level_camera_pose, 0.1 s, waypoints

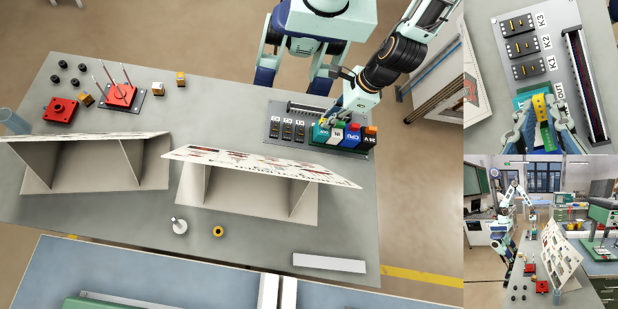R 326 677 404, -15 99 2, 16 1 99, 15. Base. Camera 778, 5 92 39, 100 -5 0
R581669351485599502516501599015 B500500500

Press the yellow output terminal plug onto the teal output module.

R581669351485599502516500599000 B500499500
